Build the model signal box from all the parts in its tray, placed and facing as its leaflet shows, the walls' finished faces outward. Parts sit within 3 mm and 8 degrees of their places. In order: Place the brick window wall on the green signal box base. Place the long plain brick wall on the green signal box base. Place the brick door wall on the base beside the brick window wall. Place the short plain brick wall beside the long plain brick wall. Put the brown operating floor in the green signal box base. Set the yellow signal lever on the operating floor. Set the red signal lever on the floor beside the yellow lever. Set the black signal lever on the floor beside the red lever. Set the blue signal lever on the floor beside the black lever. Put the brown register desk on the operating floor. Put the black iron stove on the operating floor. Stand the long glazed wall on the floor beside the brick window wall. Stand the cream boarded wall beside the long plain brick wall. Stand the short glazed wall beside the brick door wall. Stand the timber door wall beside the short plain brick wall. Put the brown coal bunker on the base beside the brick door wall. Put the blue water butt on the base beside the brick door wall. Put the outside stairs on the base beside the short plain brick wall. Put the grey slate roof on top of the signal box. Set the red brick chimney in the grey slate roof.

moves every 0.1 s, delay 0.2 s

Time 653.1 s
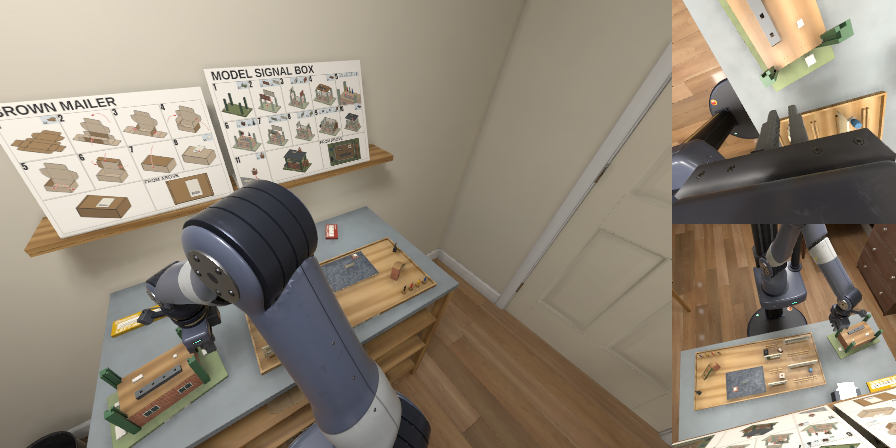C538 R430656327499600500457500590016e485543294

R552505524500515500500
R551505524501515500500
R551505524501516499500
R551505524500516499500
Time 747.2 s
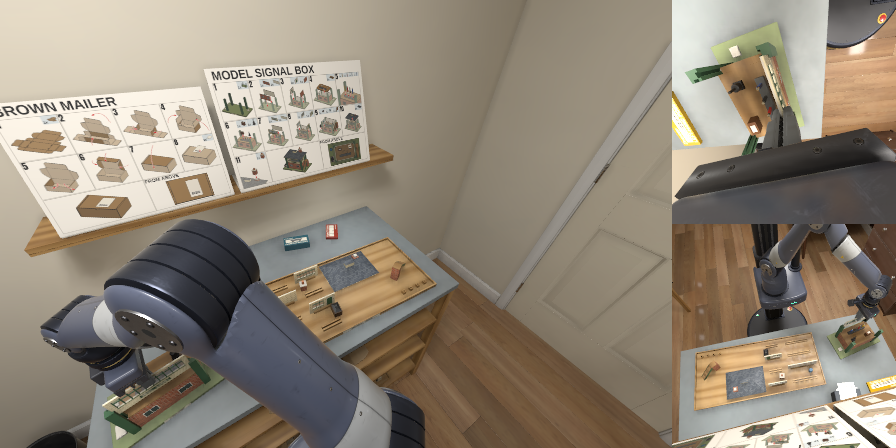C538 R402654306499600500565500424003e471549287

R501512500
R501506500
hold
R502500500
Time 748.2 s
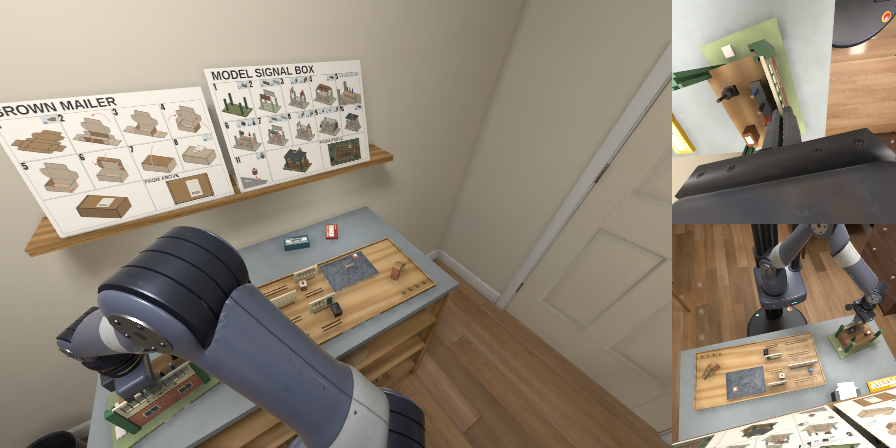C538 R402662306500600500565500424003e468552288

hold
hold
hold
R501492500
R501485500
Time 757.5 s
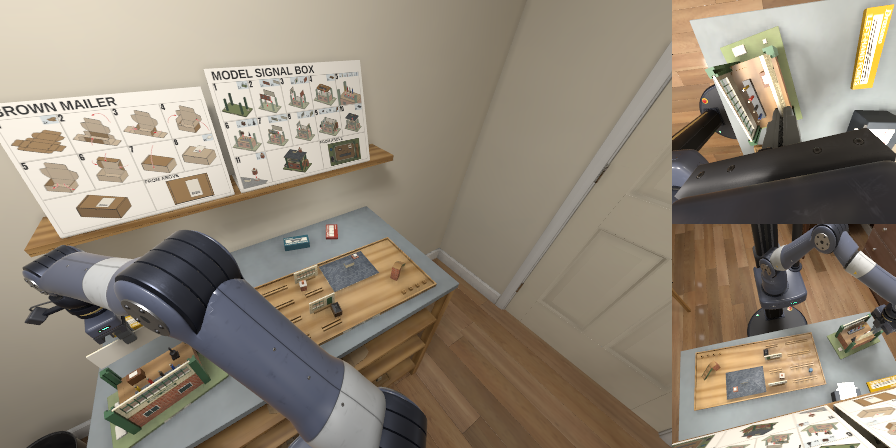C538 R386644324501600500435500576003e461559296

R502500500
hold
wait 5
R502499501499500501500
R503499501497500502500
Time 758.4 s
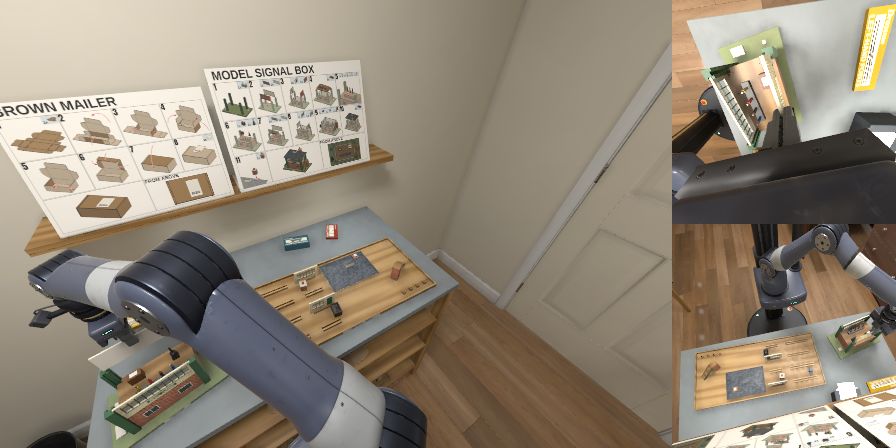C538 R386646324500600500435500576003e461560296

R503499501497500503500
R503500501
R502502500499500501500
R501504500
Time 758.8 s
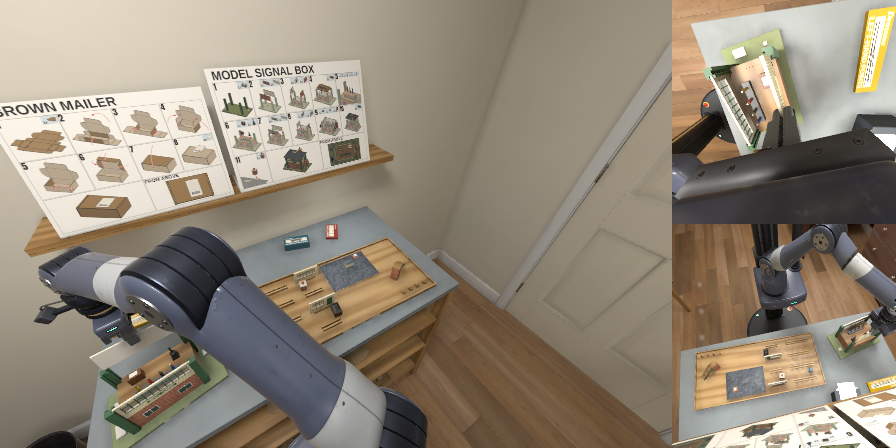C538 R386646325497600497435500576003e462559297

R502504501
R503502501
R503501500502500499500
R501503499504500497500
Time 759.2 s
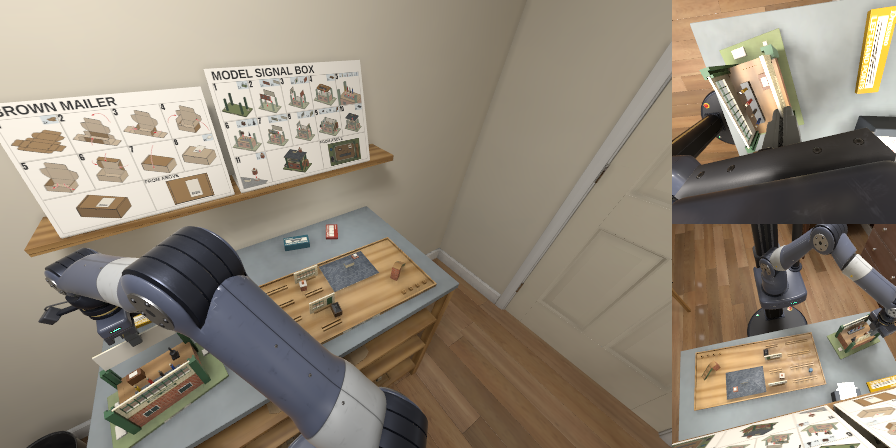C538 R387648325497600496435501576003e462559297

R500506499
R501509499
R501510499
R501512499
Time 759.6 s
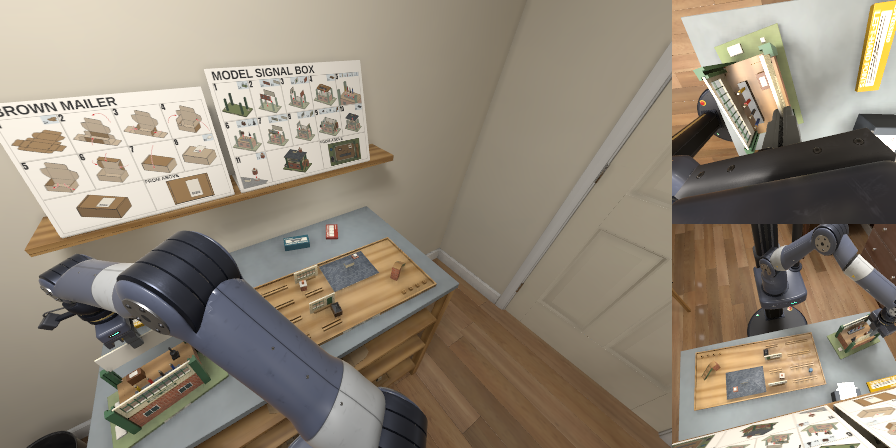C538 R387650325500600500435500576003e461560296

R501517499
R501520500
R501517500
R501512500
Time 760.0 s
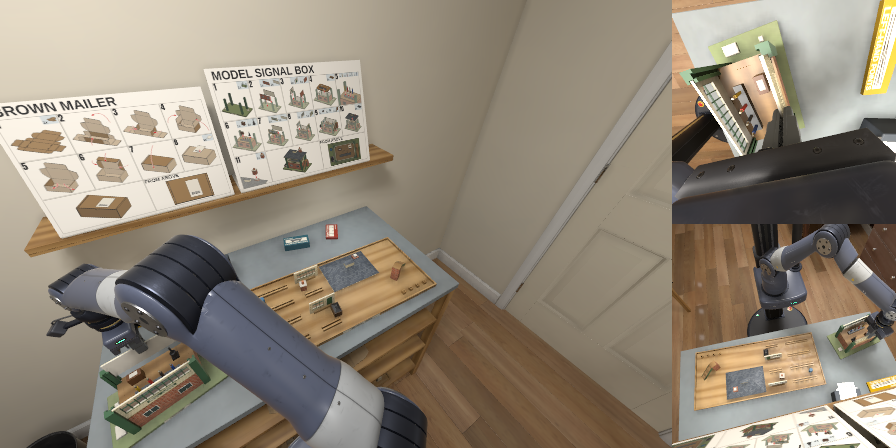C538 R386657325499600500435500576003e459562297

R501506500500500500500
hold
hold
hold
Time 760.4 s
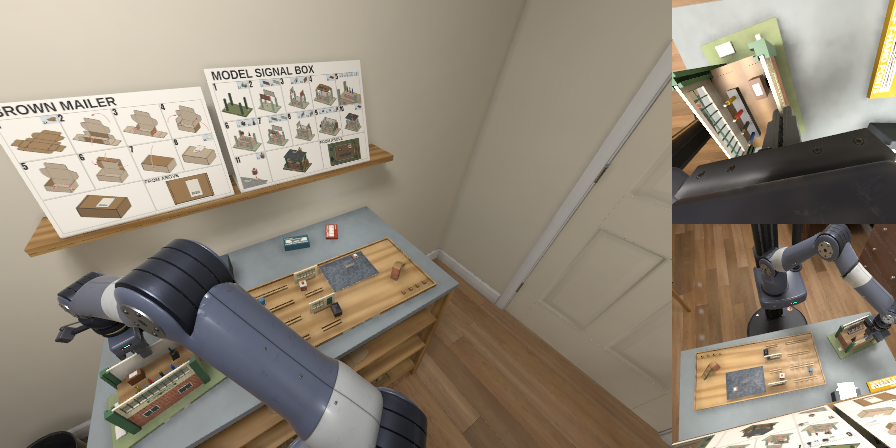C538 R386662325500600500435500576003e457565298

R502500499
hold
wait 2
R501500500500500500510
hold
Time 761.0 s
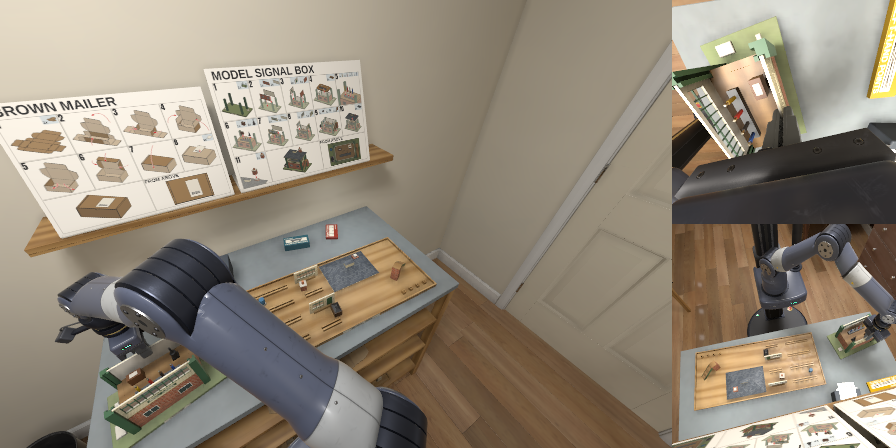C538 R386662325500600500435500576003e457564297

R501499500
hold
hold
hold
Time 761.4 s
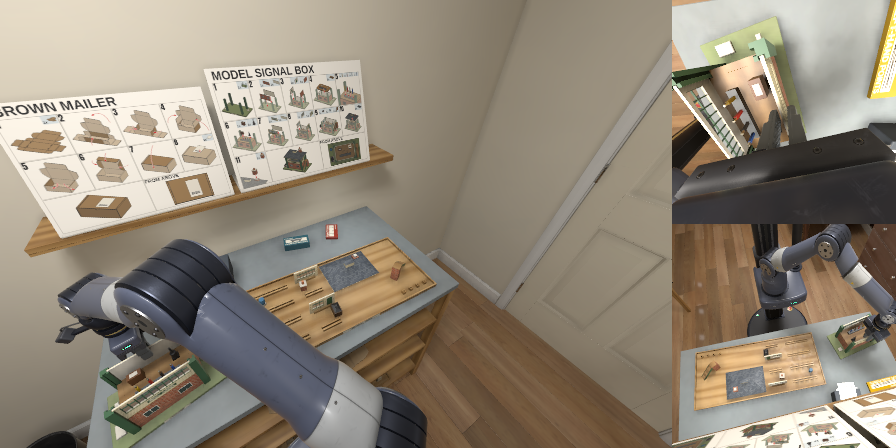C538 R386662325500600500435500576013e457565298

R501491500
R501484500
R501481500
R501482500
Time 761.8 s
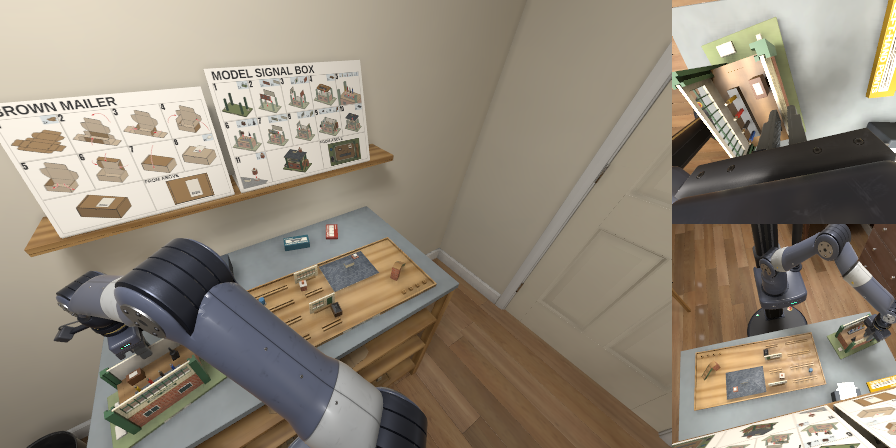C538 R386660325500600500435500576013e457564297

R504482502
R509482506500500500503
R518488515500501500500
R527497523
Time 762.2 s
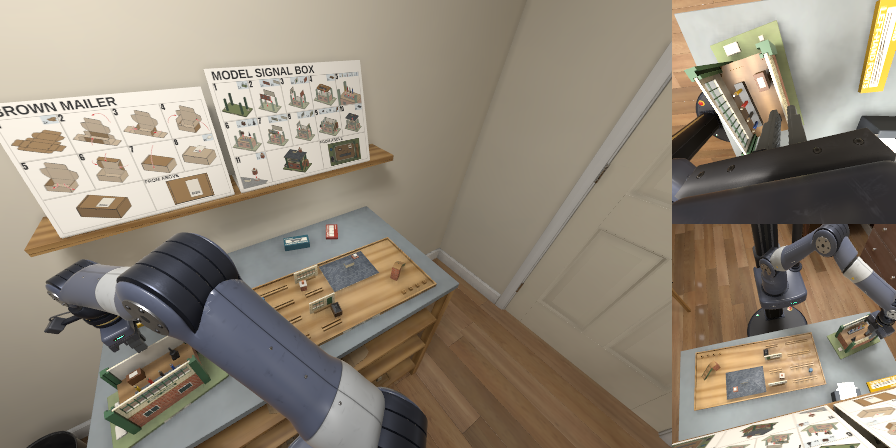C538 R387652326500600500435500576013e460561297

R535504531500502500500
R540508535500503500500
R542510536500503500500
R542510536500503500500
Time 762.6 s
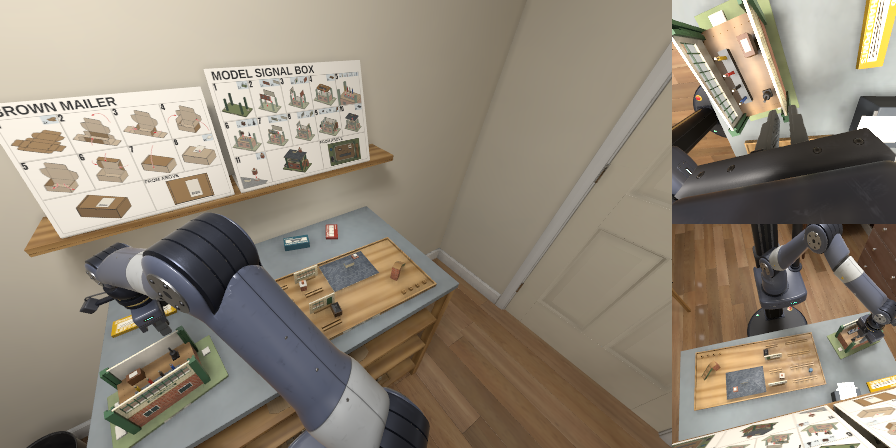C538 R399652337500600500437500578016e466557300

R542510536500503500500
R542510536500503499500
R542510537500503499500
R542510537501503500500
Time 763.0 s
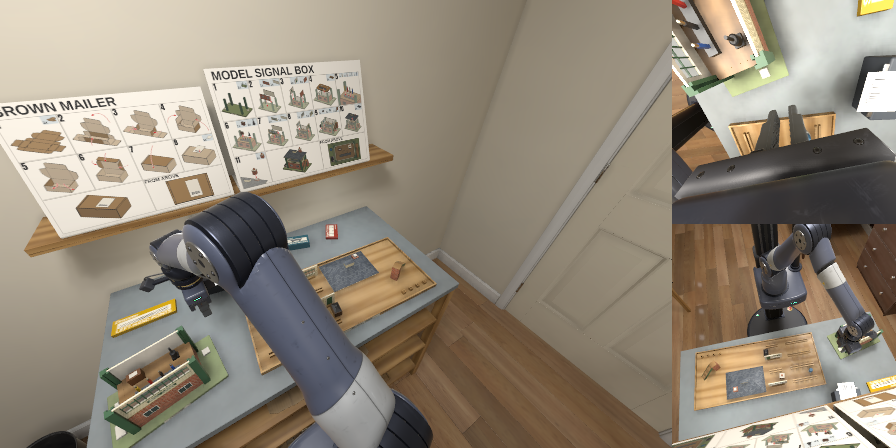C538 R417657352499600499441500581016e474554307

R542510537501504500500
R542509536500504500500
R542510536500503500500
R541510536501503500500
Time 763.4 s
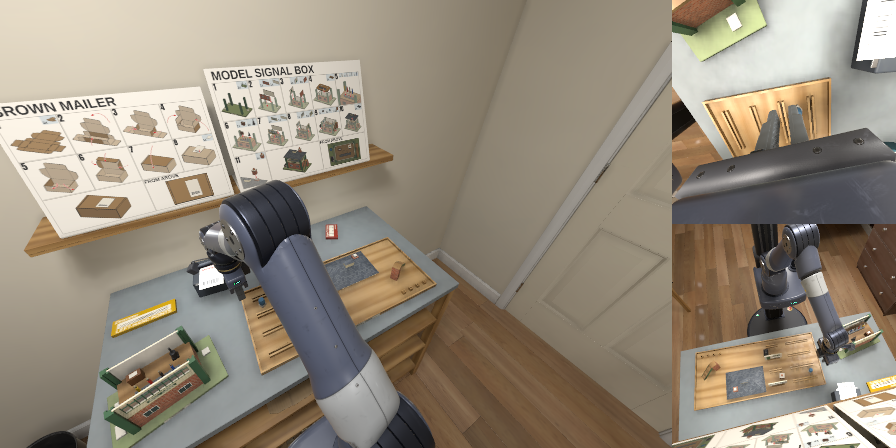C538 R435661368500600499445500584016e481554316

R542510537501504499500
R541510537500504499500
R542510536500503500500
R541510536501502500500
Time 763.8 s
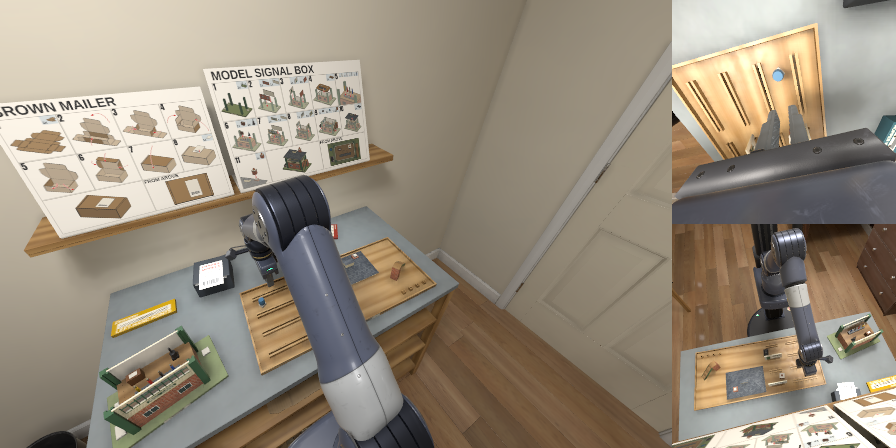C538 R453666384500600500450500586016e488556325

R539509534501502500500
R535508531500502500500
R526506523500502500500
R518504515
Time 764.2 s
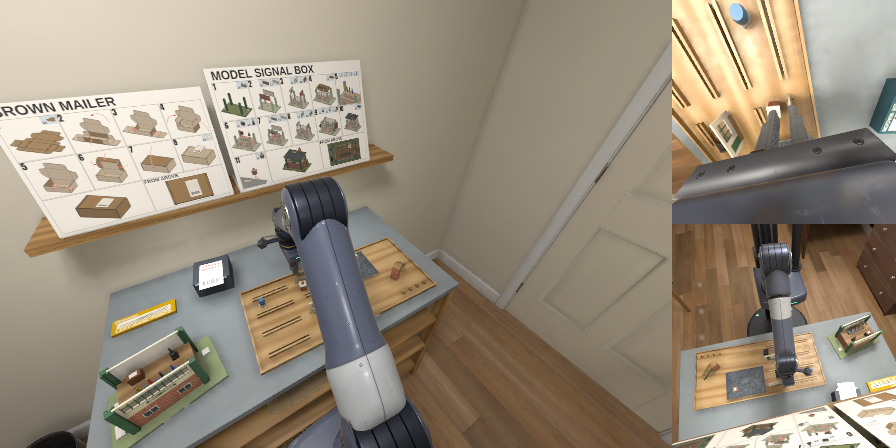C538 R470671399500600500453500588016e495562334

R508501506
R503500502
R501500500
hold
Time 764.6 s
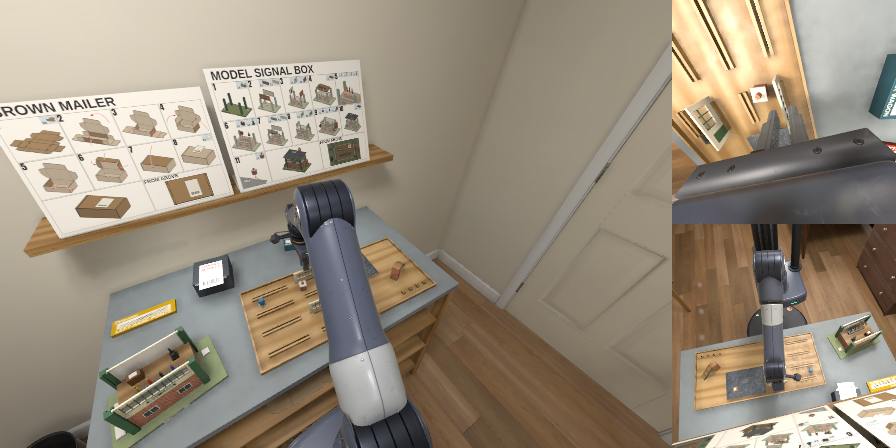C538 R477672405500600499454500589016e499565339

R501499499
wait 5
R500500498
hold
R500499499
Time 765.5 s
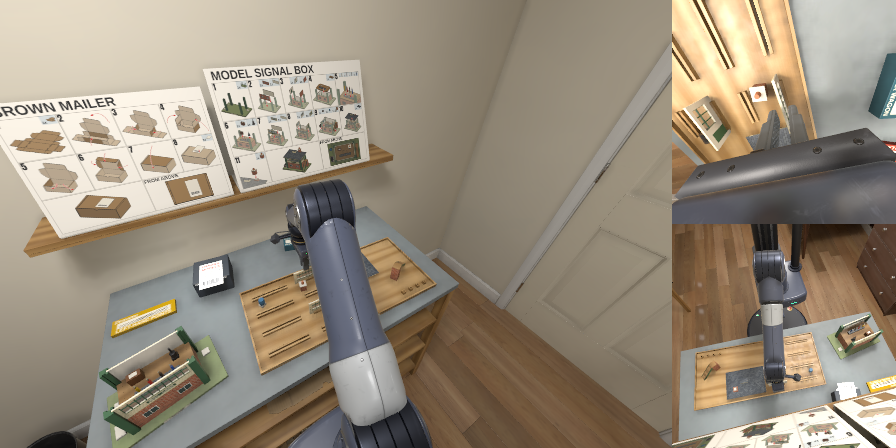C538 R477672405500600500454500589016e499565339

hold
hold
R502503499
R502507499
R502511499
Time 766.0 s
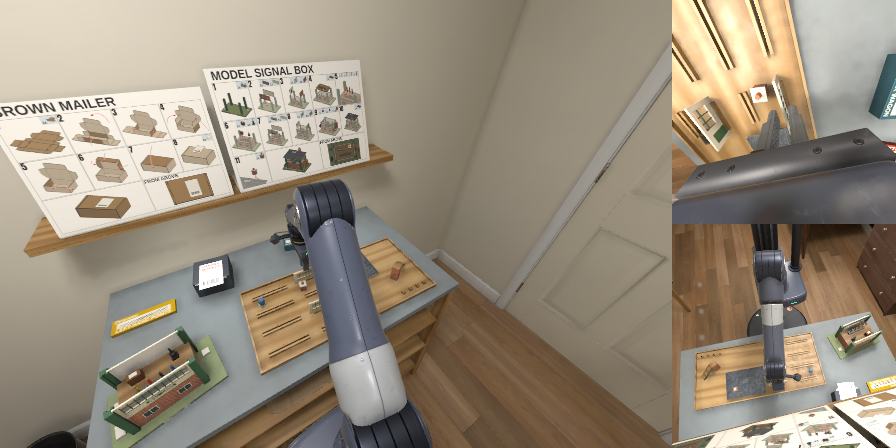C538 R477672405500600500454500589016e499565339

R501513499
R501512499
R501509499
R501504499
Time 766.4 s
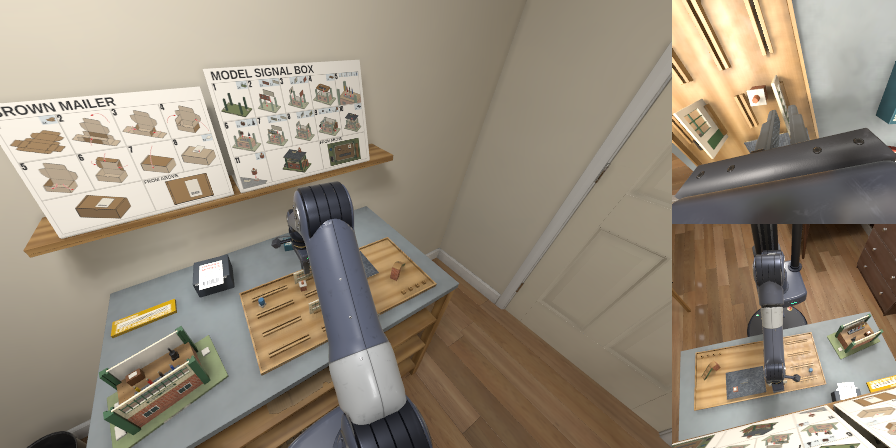C538 R477678405500600500454500589016e498567341

hold
hold
R500499500501500500484
hold
R500499499500500500500
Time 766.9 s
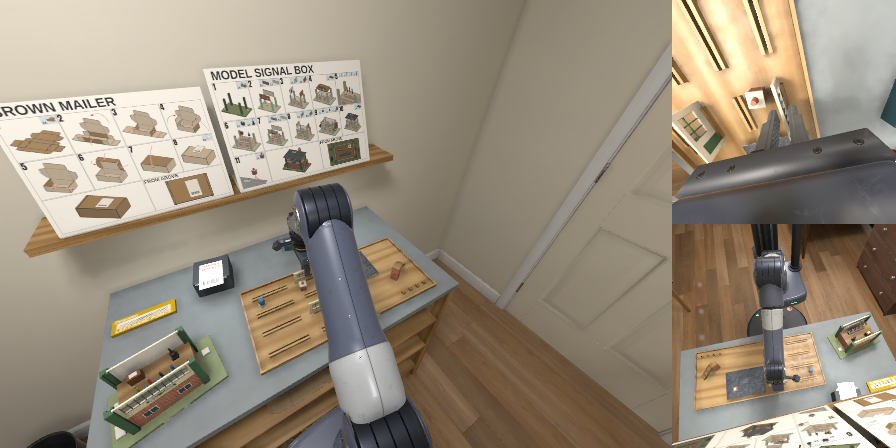C538 R477680405500600500454500589016e498568342

R501499499
hold
hold
hold
R501492499
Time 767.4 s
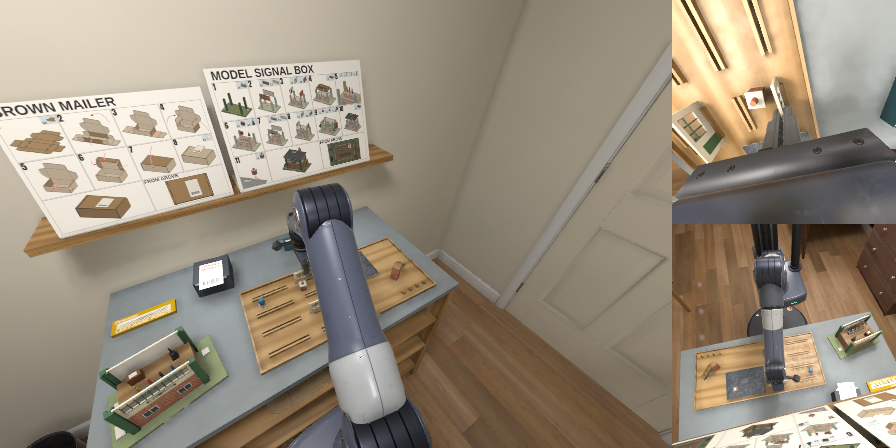C538 R477680405500600500454500589003e498568342

R500485499
R500483499
R500484499
R497480496
R493476490500501500500
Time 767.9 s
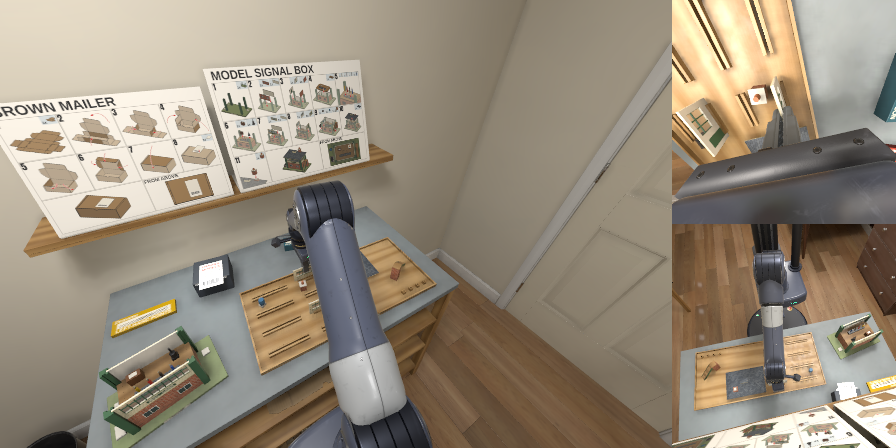C538 R477675405500600500454500589003e499566340

R483478480500505500500
R474483470500509500500
R468486464500511500500
R465486461500512500500
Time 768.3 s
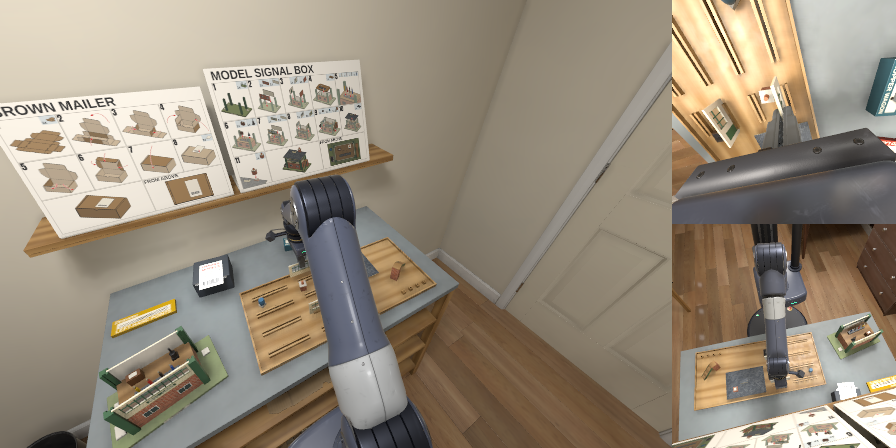C538 R473666400500600500457500590003e498560334

R464486460500513500500
R464487461499514500500
R464487461499515500500
R464487460500516501500
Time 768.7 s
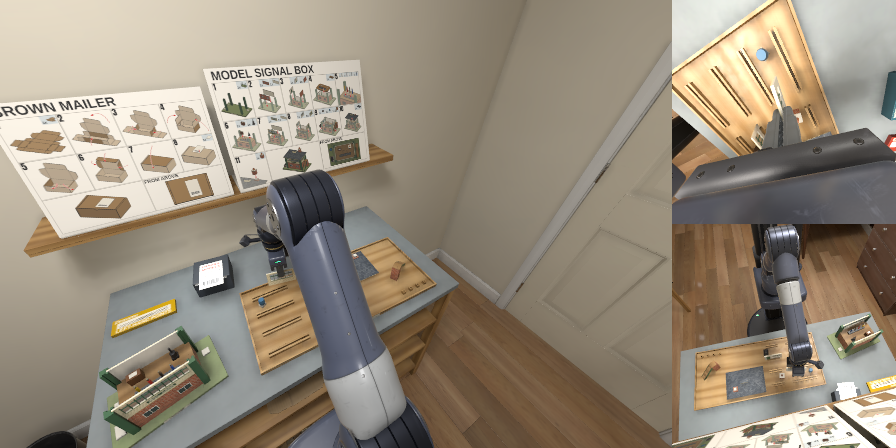C538 R458660384500600501474499596003e492553324

R465486461500516501500
R465487461499517500500
R464487461500517500500
R464487461500518501500
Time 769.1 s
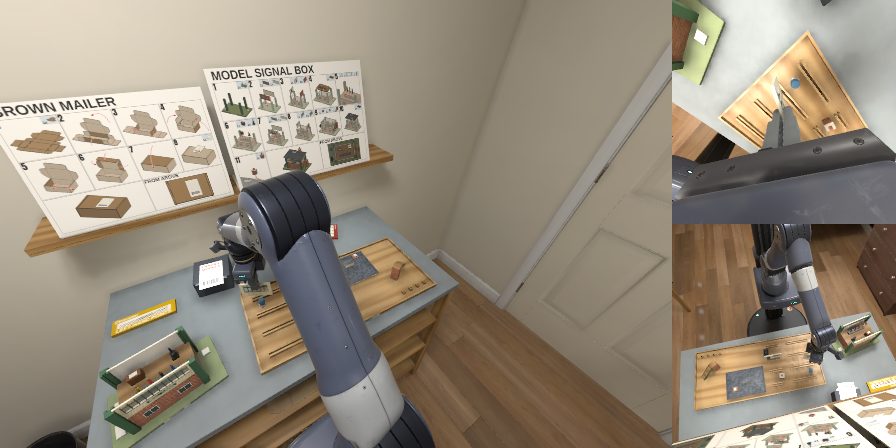C538 R442655368500600500497500600003e487549314

R465486461500518501500
R464486460500518500500
R465487461499517500500
R464487461499517501500
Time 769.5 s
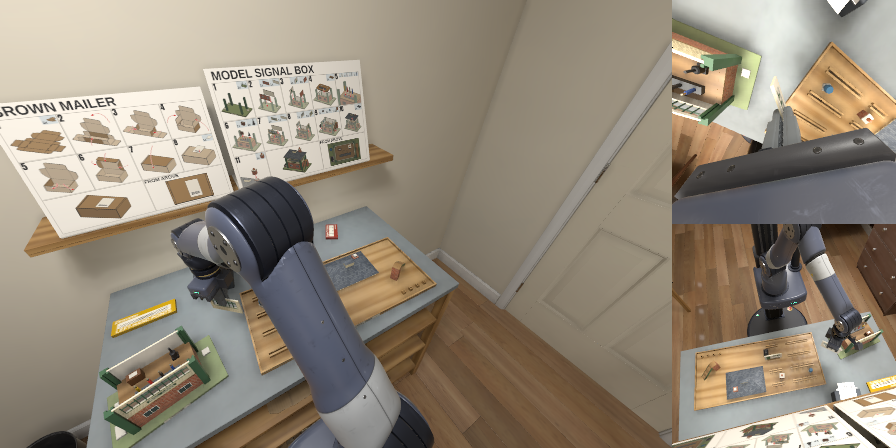C538 R426649351500600500523500597003e482548305

R465487462500516501500
R464487461500516500500
R465487461500516500500
R464486460500515501500
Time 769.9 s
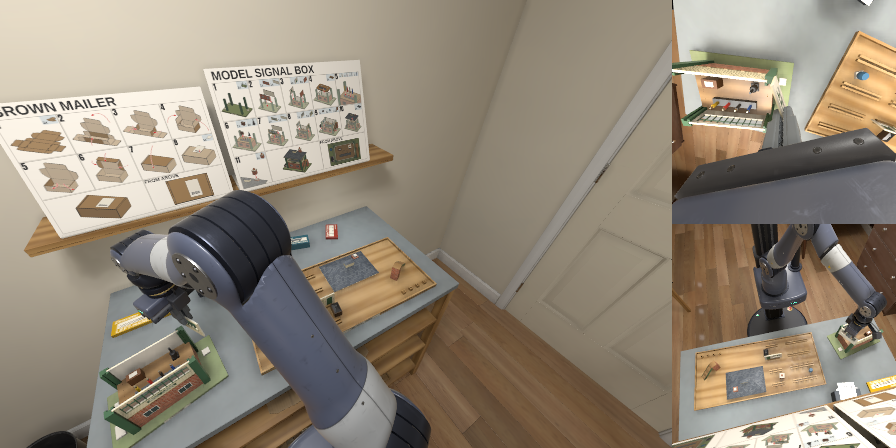C538 R410644334500600500547500588003e476548297

R464487461500514501500
R464487462499513500500
R468491464499512500500
R471496467500511501500
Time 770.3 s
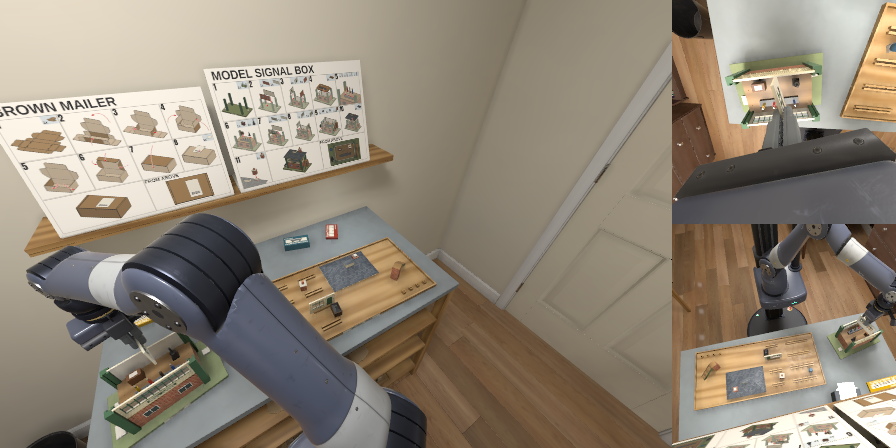C538 R393638317500600501565499576003e469551291

R479509476500507501500
R487520485
R494522493
R499517498
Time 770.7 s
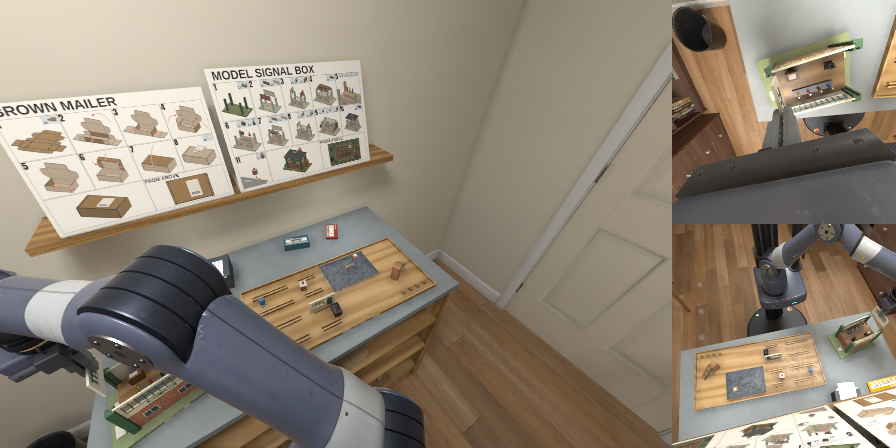C538 R381638304500600500576500565003e461557286

R501510500
hold
R501500500
hold
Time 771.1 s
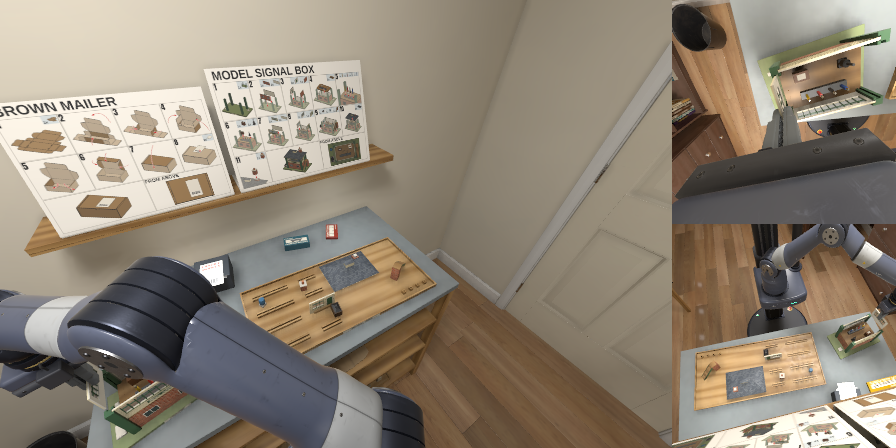C538 R379646302500600500576500565003e458560286

hold
hold
R502500500
R502500501
R502499501
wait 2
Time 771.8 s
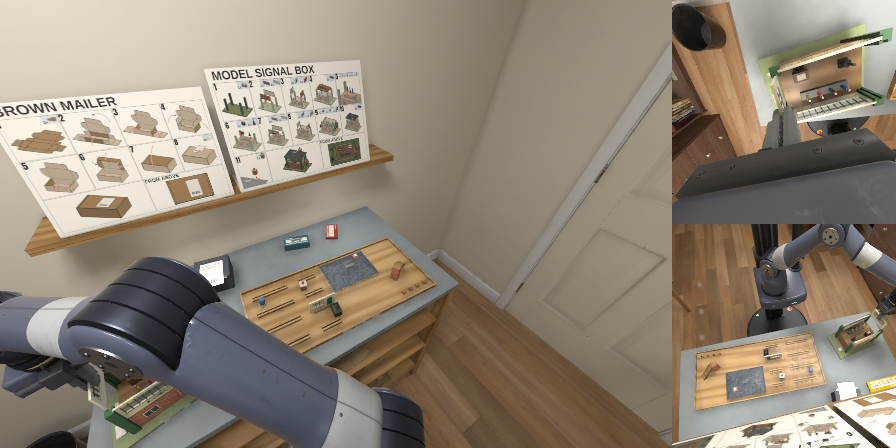C538 R379646302500600500576500565003e458560286

hold
R501499500502500502500
R502499499504500504500
R502499498504500504500
R502500499503500503500
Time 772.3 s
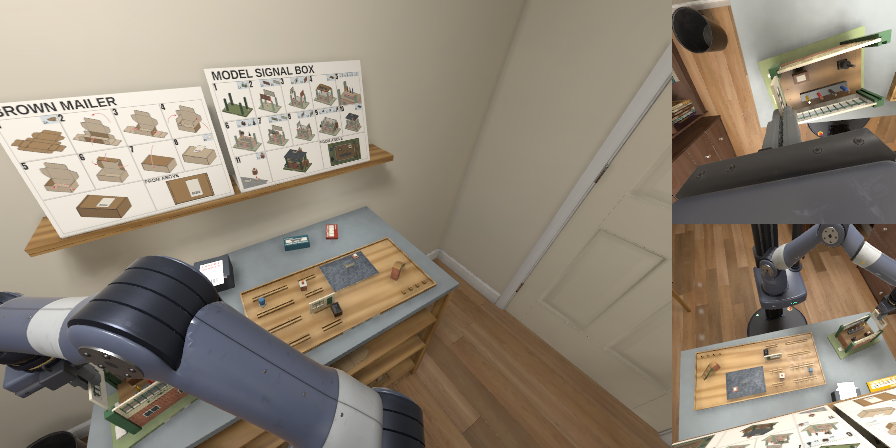C538 R379646302498600502576500565003e458560286

R502503499
R501504500
R502503499
R503501498
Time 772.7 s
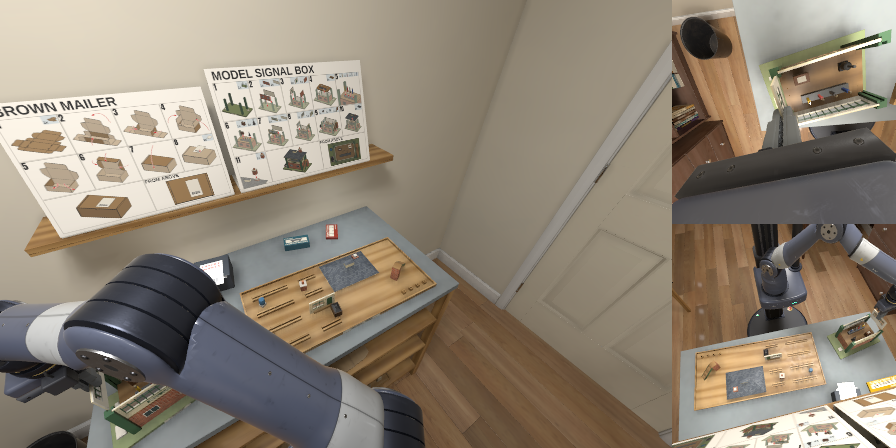C538 R379647302495600505576501565003e460557284

R502502499497500497500
R500504501494500495500
R500507502495500496500
R500509501
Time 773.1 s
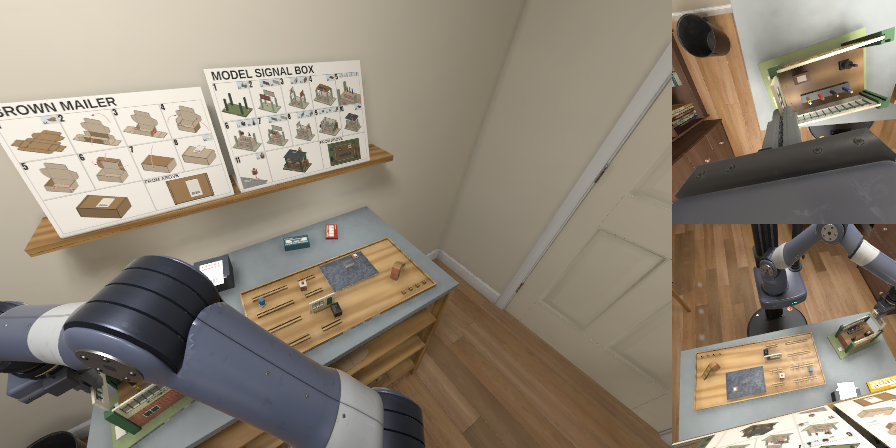C538 R379648302497600503576500565003e459558284

R501510500
R501512500500500500500
R501516500
R501520500
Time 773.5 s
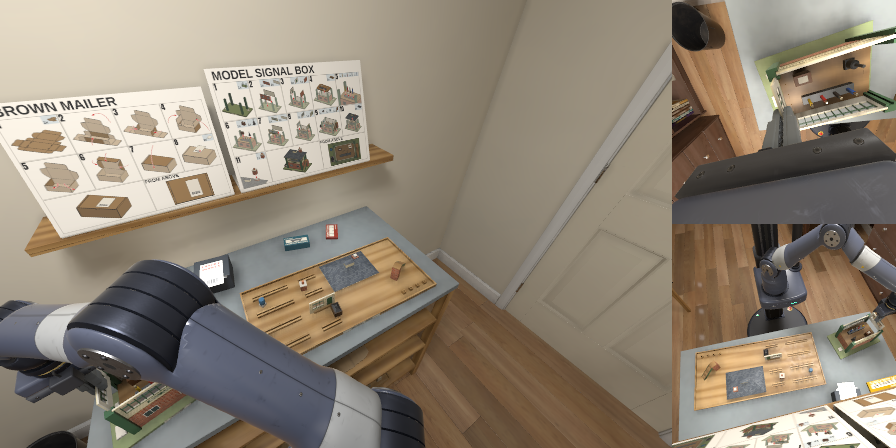C538 R379653302500600500576500565003e456562286

R501519500
R501513500
R501506500
hold
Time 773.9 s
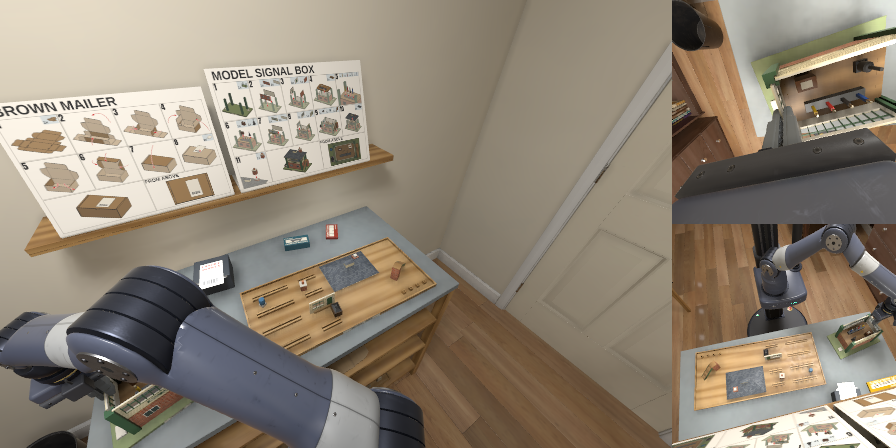C538 R379661302500600500576500565003e454564287

hold
R502499500500500500510
hold
R501499500
hold
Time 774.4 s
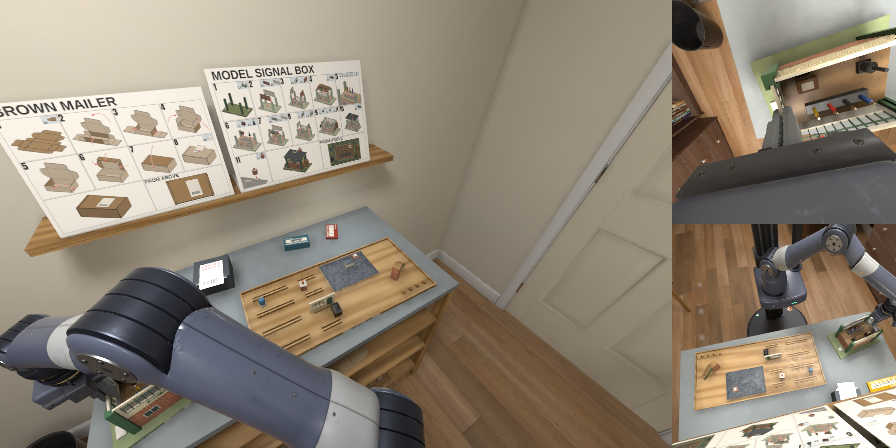C538 R379662302500600500576500565003e453565287

hold
hold
R501498500
R501492500
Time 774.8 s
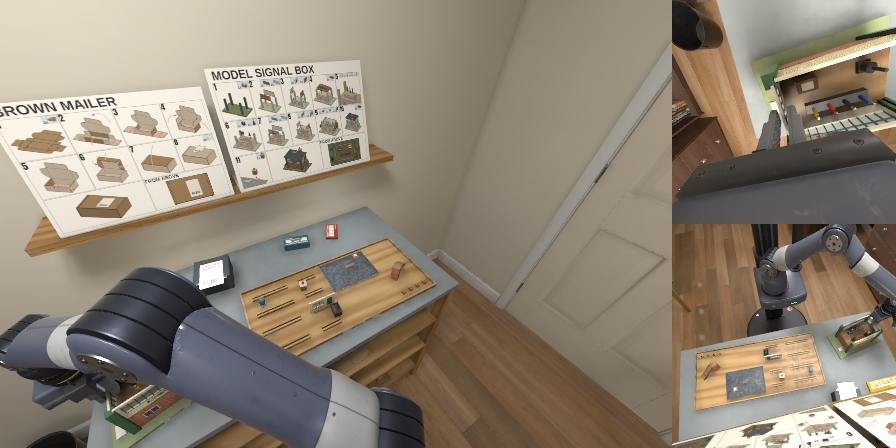C538 R379662302500600500576500565013e453565287

R501485500
R501482500
R502483500
R504481502
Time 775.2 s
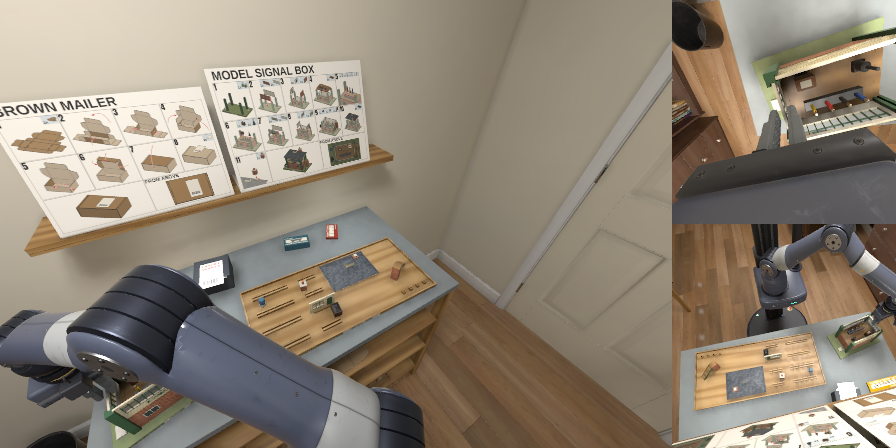C538 R379658302500600500576500565013e454564287

R508481505500501500503
R516486509500504500500
R523494513500507500500
R532501519500511500500
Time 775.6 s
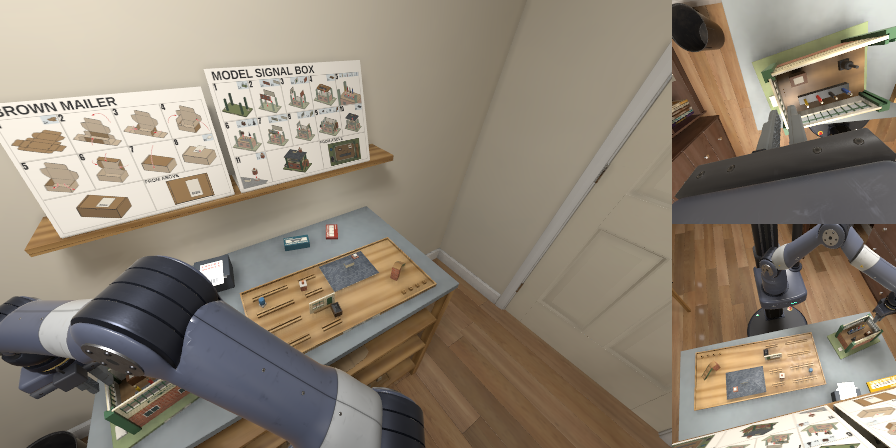C538 R381650304500600500577500564016e458561287

R540505525500515500500
R545506528500518500500
R547507529500519500500
R548507529500521500500
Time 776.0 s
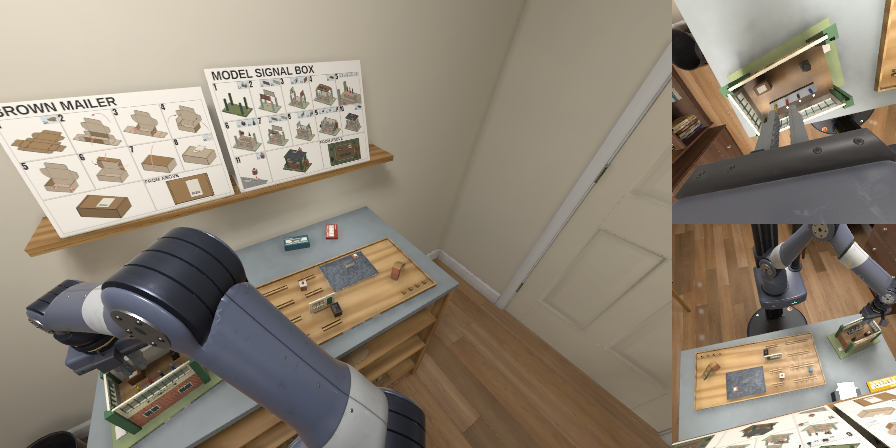C538 R396651313500600499588501548016e466554290

R548507529500522499500
R548508530500523499500
R547508530501524500500
R548507530501525500500
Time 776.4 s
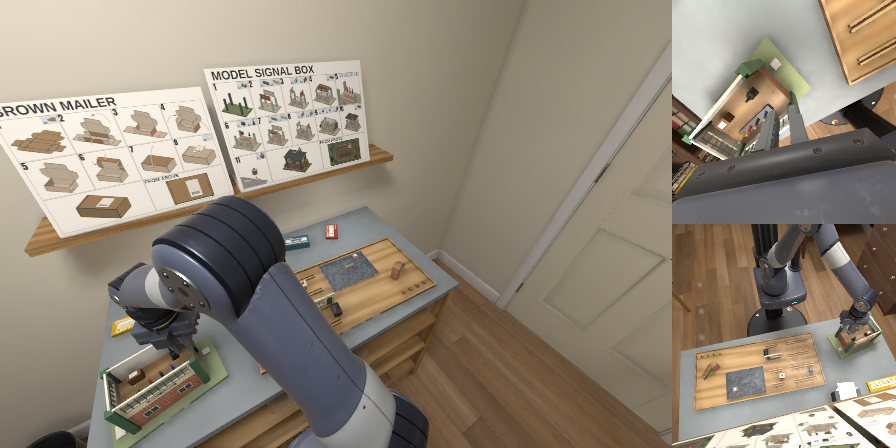C538 R416655325500600499598500518016e476547294

R547507529500525499500
R547507529500525499500
R547507529501524500500
R547507529501524500500
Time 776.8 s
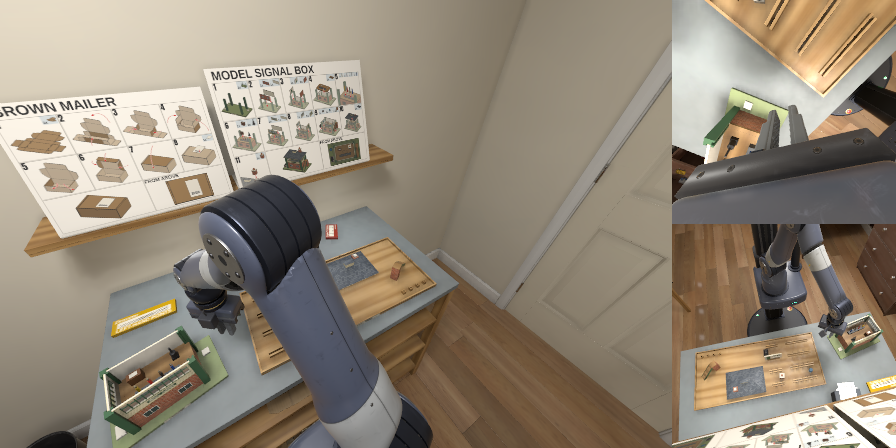C538 R436659338500600499598500481016e485544299

R547508529500524499500
R546508529500524499500
R547508530501523500500
R547507530501522500500
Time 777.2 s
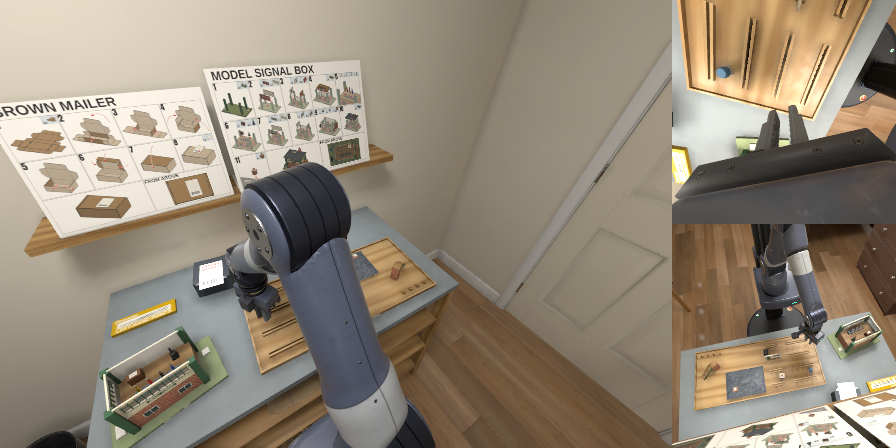C538 R457662351500600499585500447016e493543305

R547507529500520499500
R547508530500519499500
R544508529501517500500
R539507525501514500500
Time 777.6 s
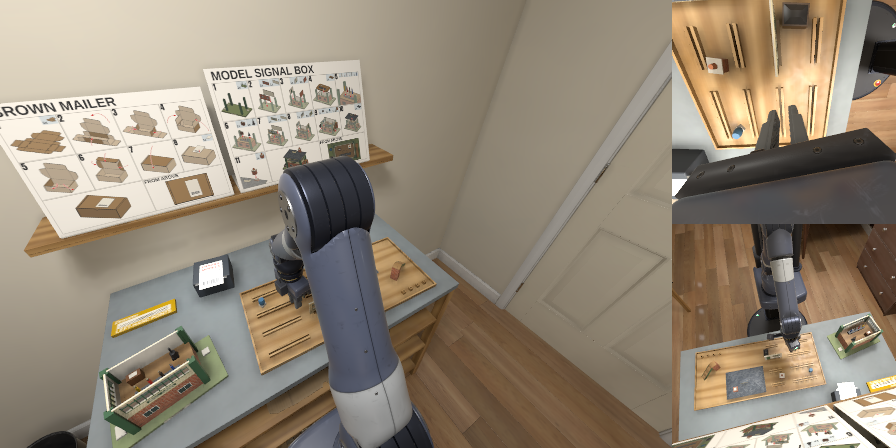C538 R477666363500600499563500423016e501544312

R532508520500511499500
R520510512500506499500
R509511505
R502508501
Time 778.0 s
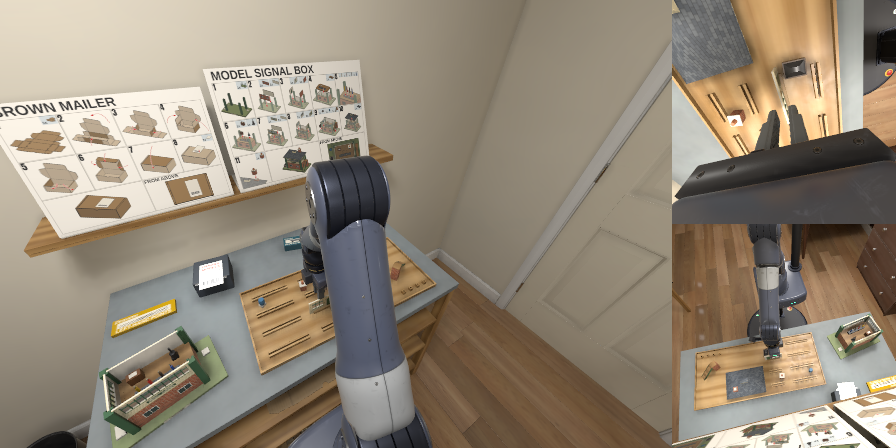C538 R492669373500600499547500412016e507546319

hold
R500501500
R501500500
hold
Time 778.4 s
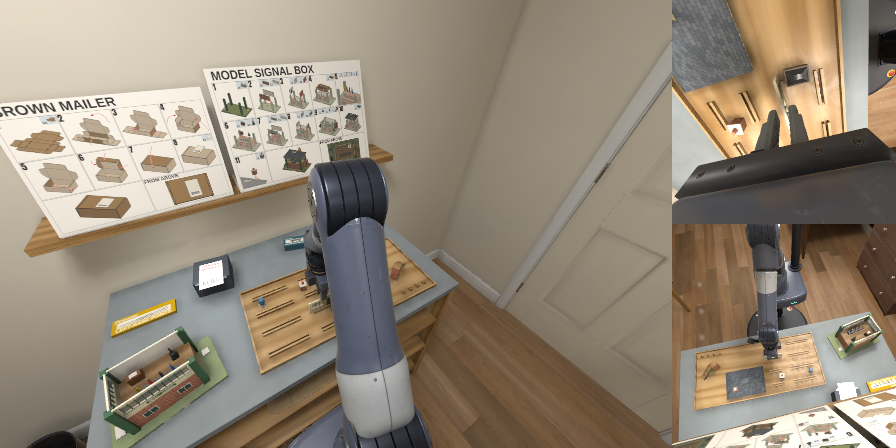C538 R493672374500600500547500411016e508548322

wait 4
R499500499
hold
hold
hold
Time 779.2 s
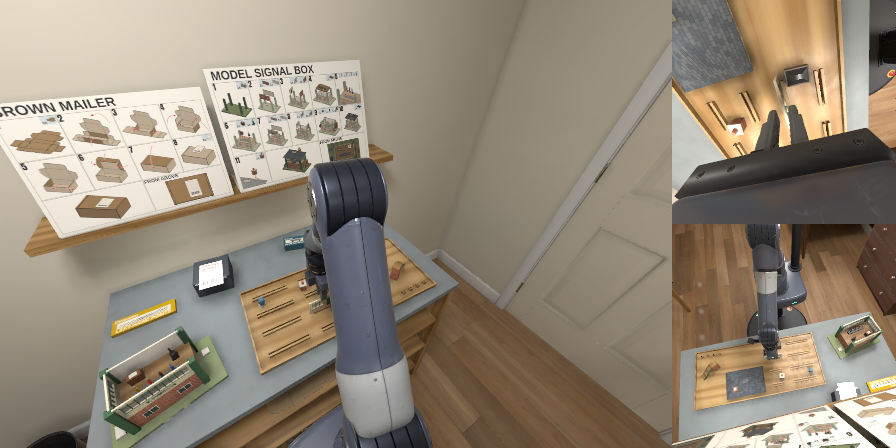C538 R493672374500600500547500412016e507548323

R500503499
R500507499501501501500
R500511500
R500514500
R500513499
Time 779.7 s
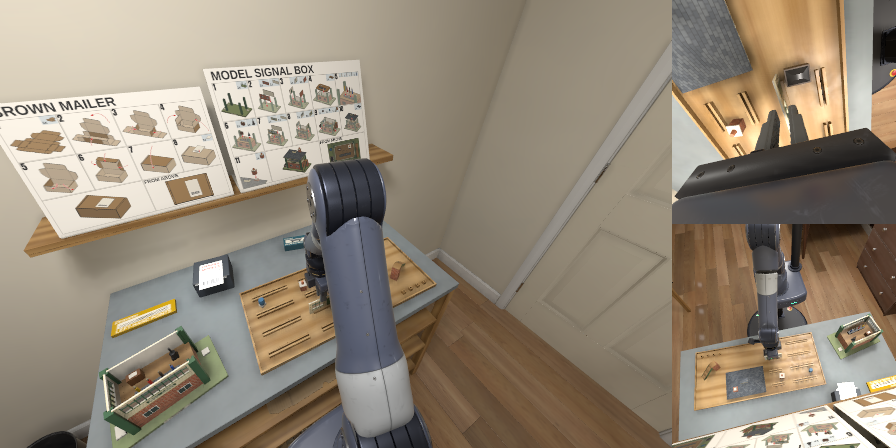C538 R493675374499600500546501411016e507549323

R501509499
R501504499
hold
hold
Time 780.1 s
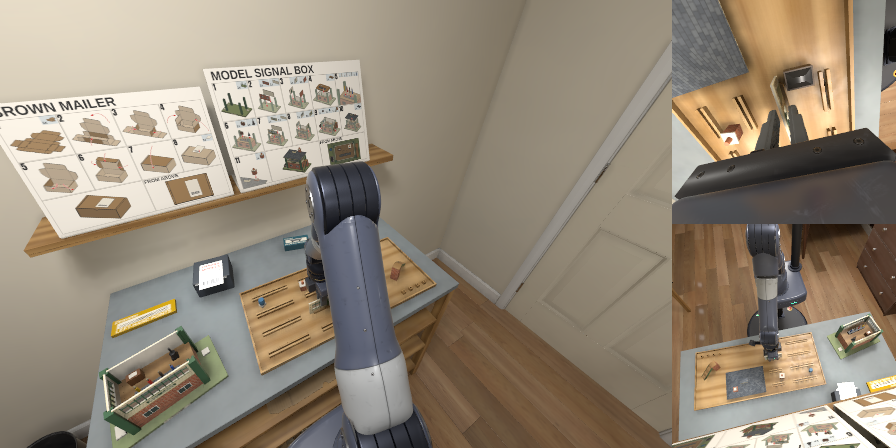C538 R493680374499600500546501411016e506551327

R500499500
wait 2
R501500500500500500484
hold
R500499499
R500499499
